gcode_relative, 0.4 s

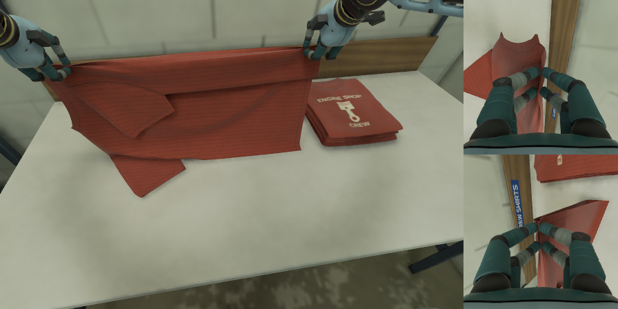R 665 -301 327, 66 0 -75, -75 0 -66, 0, tips 18 -11 128, 19 6 126, -19 10 130, -19 -7 131. L 665 300 328, 66 0 -75, 75 0 66, 2, tips 18 8 131, 19 -10 131, -19 -13 130, -19 5 131. Base. Head -9 49. Camera 132 -12 576, 65 -10 -75, -15 -99 0

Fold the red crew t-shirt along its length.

T1 G91 G1 X30.5 Y0.1 Z-29.3 A0.0 B-1.0 C0.1 S0.0
T2 G91 G1 X30.5 Y0.4 Z-29.5 A-0.3 B-1.1 C0.0 S0.0
